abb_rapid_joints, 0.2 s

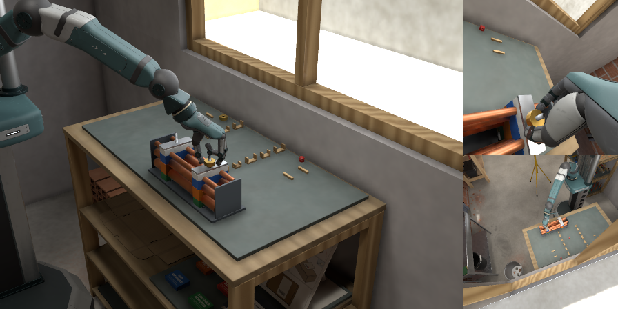R joints -43 49 73 22 -1, 575 494 146, 0 -1 -100, 73 68 -1, 18, tips 15 23 124, 15 68 125, 7 44 72. Torso joints 611. Base. Camera 1665 -189 853, -73 50 -47, 57 82 -1
MoveAbsJ [-42.6,48.8,72.8,21.8,-0.7], vmax, fine, tool0;
g_MoveTo 18.2;
Set_thumb [14.6,22.5,124.1];
Set_index [15.2,67.8,125.1];
Set_middle [6.5,43.6,72.4];
Set_torso [610.7];
Set_base [0.0,0.0,0.0];

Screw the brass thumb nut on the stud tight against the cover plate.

MoveAbsJ [-42.5,48.8,72.8,21.8,-0.7], vmax, fine, tool0;
g_MoveTo 16.2;
Set_thumb [1.9,25.5,124.1];
Set_index [28.0,65.2,125.1];
Set_middle [6.5,43.6,72.1];
